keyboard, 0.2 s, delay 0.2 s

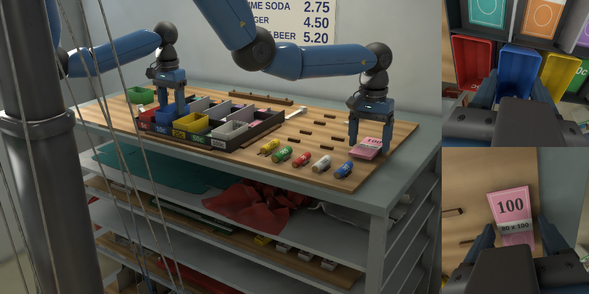R 359 476 1101, 0 100 0, 79 0 -61, 76. L -171 431 1338, 0 100 0, 80 0 -61, 57. Base. Camera 514, -2 39 92, 100 5 0

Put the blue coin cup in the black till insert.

L> f7 x4
